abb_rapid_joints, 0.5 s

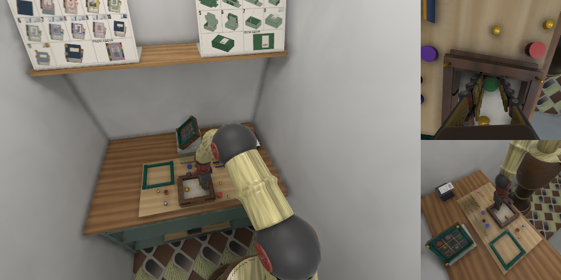R joints -30 34 30 87 0 29 90, 535 297 51, 0 0 -100, -87 -50 0, 30. Torso joints 338. Base. Camera 58 206 988, 67 8 -74, 12 -99 0
MoveAbsJ [-30.3,34.0,30.3,86.8,0.2,28.7,90.3], vmax, fine, tool0;
g_MoveTo 30.3;
Set_torso [338.2];
Set_base [0.0,0.0,0.0];

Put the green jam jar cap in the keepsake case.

MoveAbsJ [-30.4,34.4,30.3,86.5,0.2,28.8,90.2], vmax, fine, tool0;
g_MoveTo 45.3;
Set_base [0.1,0.0,0.0];
